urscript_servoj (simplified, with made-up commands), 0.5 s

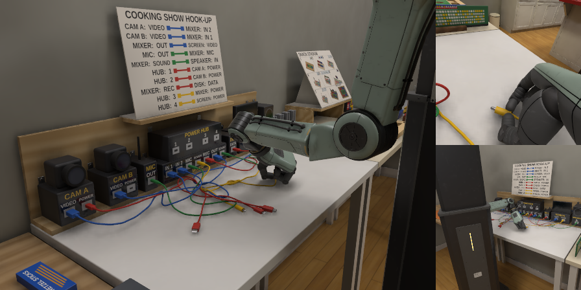R joints 69 3 86 -42 -95 139, 76 -447 5, -12 -44 -89, -94 34 -4, 0, tips 22 43 129, 25 66 131, 8 54 76, -14 51 68. Torso joints 760. Base. Camera 624 500 426, -33 -90 -27, -94 35 -1
servoj([1.1977, 0.0484, 1.5016, -0.7386, -1.6558, 2.4317])
rq_move(255)
set_thumb([0.022, 0.043, 0.129])
set_index([0.025, 0.066, 0.131])
set_middle([0.008, 0.054, 0.076])
set_ring([-0.014, 0.051, 0.068])
set_torso([0.760])
set_base([0.000, 0.000, 0.0000])

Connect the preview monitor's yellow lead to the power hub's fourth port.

servoj([1.1986, 0.0438, 1.5546, -0.7424, -1.6919, 2.3975])
rq_move(254)
set_thumb([0.024, 0.053, 0.124])
set_index([0.027, 0.055, 0.124])
set_middle([0.008, 0.053, 0.076])
set_ring([-0.014, 0.052, 0.068])
set_base([0.000, 0.000, 0.0004])
